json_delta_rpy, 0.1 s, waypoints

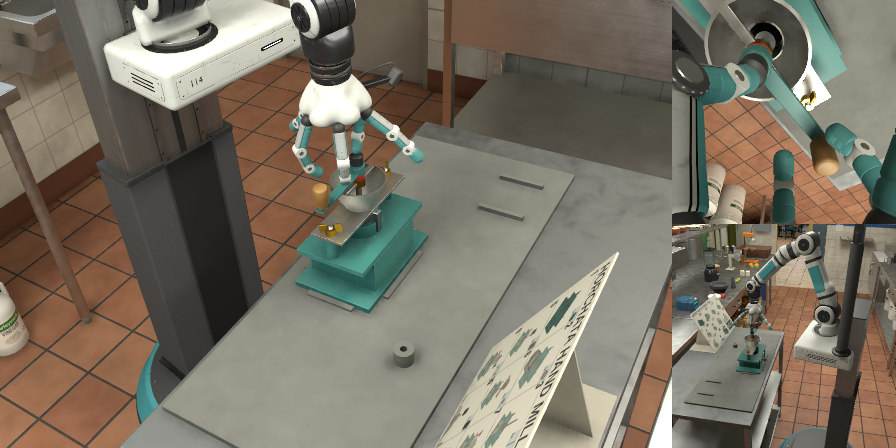R 504 -34 256, 0 4 -100, 21 -98 -4, 67, tips 0 -41 146, 112 -37 129, 25 34 146, -25 34 147, -113 -37 129. Base. Camera 1179 -685 883, -57 53 -63, 72 69 -8

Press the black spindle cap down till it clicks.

{"arm": {"position": {"x": 0.1, "y": -2.0, "z": 15.2}, "rotation": {"roll": -2.8, "pitch": -0.1, "yaw": -0.3}, "grip": 0.44, "thumb": {"thumb_x": 0.0, "thumb_y": -4.2, "thumb_z": 3.3}, "index": {"index_x": -0.3, "index_y": -0.1, "index_z": 0.0}, "middle": {"middle_x": -0.1, "middle_y": -0.4, "middle_z": 0.6}, "ring": {"ring_x": -0.2, "ring_y": 0.1, "ring_z": 0.0}, "little": {"little_x": 0.9, "little_y": 0.0, "little_z": 1.2}}, "base": {"forward": 0.2, "left": 0.1, "turn_left": 0.0}}
